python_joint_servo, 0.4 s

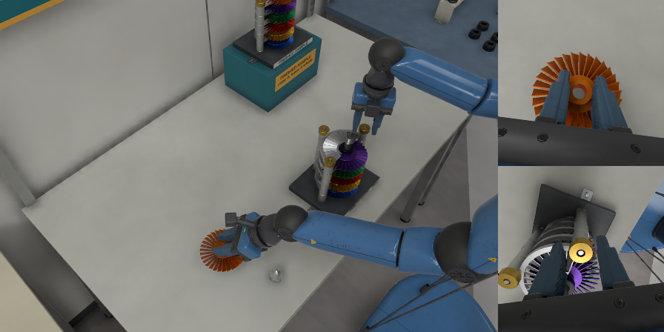R joints -23 15 90 0 -105 -97, 492 -38 191, 0 0 -100, -86 -51 0, 38. L joints 18 6 70 -15 -32 -159, 569 411 77, 61 35 -71, 50 -87 0, 29. Torso joints 845. Base. Camera 179 725 1004, 43 -45 -78, -73 -68 -1
right.servo_j([-0.406, 0.267, 1.563, 0.003, -1.828, -1.698])
right.gripper.move(0.038)
left.servo_j([0.322, 0.099, 1.218, -0.265, -0.557, -2.769])
left.gripper.move(0.029)
torso.move(0.845)
base.move(0.000, 0.000, 0.000)

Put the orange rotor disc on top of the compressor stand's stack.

right.servo_j([-0.406, 0.269, 1.562, 0.003, -1.833, -2.444])
right.gripper.move(0.000)
left.servo_j([0.322, 0.098, 1.219, -0.265, -0.557, -2.769])
left.gripper.move(0.000)
